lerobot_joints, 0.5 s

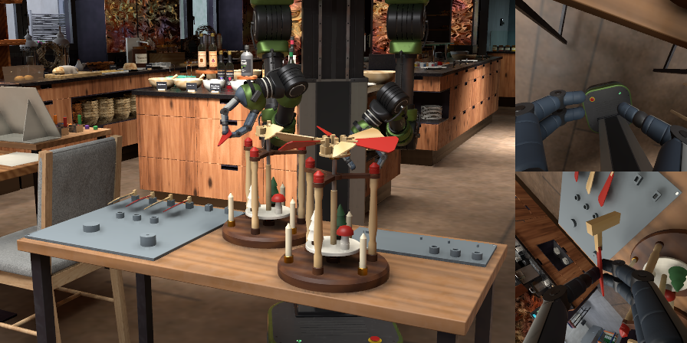R joints -7 9 123 -72 -89 -125, 534 -352 255, 30 -55 -78, -16 78 -61, 0, tips 0 -8 144, 12 6 147, -12 6 146. L joints -18 -6 129 45 -107 108, 383 39 109, 14 -9 -99, -29 -96 4, 40, tips 0 29 129, 12 -28 131, -12 -28 130. Torso joints 612. Base. Camera 2404 -277 539, -98 0 -21, 0 100 -1
{"right_j1.pos": -7.1, "right_j2.pos": 9.3, "right_j3.pos": 123.5, "right_j4.pos": -72.5, "right_j5.pos": -88.7, "right_j6.pos": -125.5, "right_grip.pos": 0, "right_thumb_x.pos": 0.0, "right_thumb_y.pos": -7.8, "right_thumb_z.pos": 144.5, "right_index_x.pos": 11.5, "right_index_y.pos": 5.7, "right_index_z.pos": 146.6, "right_middle_x.pos": -11.5, "right_middle_y.pos": 6.1, "right_middle_z.pos": 146.0, "left_j1.pos": -17.9, "left_j2.pos": -5.8, "left_j3.pos": 129.3, "left_j4.pos": 44.8, "left_j5.pos": -107.0, "left_j6.pos": 107.9, "left_grip.pos": 32, "left_thumb_x.pos": 0.0, "left_thumb_y.pos": 29.1, "left_thumb_z.pos": 129.3, "left_index_x.pos": 11.5, "left_index_y.pos": -27.6, "left_index_z.pos": 130.7, "left_middle_x.pos": -11.5, "left_middle_y.pos": -27.9, "left_middle_z.pos": 130.5, "t1.pos": 612.3, "forward.pos": 0.0, "left.pos": 0.0, "turn_left.pos": 0.0}

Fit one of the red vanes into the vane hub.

{"right_j1.pos": -7.0, "right_j2.pos": 14.1, "right_j3.pos": 136.4, "right_j4.pos": -40.6, "right_j5.pos": -76.0, "right_j6.pos": -150.8, "right_grip.pos": 0, "right_thumb_x.pos": 0.0, "right_thumb_y.pos": 8.2, "right_thumb_z.pos": 136.5, "right_index_x.pos": 11.5, "right_index_y.pos": -8.8, "right_index_z.pos": 139.5, "right_middle_x.pos": -11.5, "right_middle_y.pos": -6.6, "right_middle_z.pos": 140.0, "left_j1.pos": -17.9, "left_j2.pos": -5.8, "left_j3.pos": 129.4, "left_j4.pos": 44.8, "left_j5.pos": -107.0, "left_j6.pos": 107.9, "left_grip.pos": 32, "left_thumb_x.pos": 0.0, "left_thumb_y.pos": 28.7, "left_thumb_z.pos": 129.2, "left_index_x.pos": 11.5, "left_index_y.pos": -27.6, "left_index_z.pos": 130.6, "left_middle_x.pos": -11.5, "left_middle_y.pos": -28.0, "left_middle_z.pos": 130.4, "t1.pos": 612.2, "forward.pos": -0.1, "left.pos": 0.0, "turn_left.pos": 0.0}
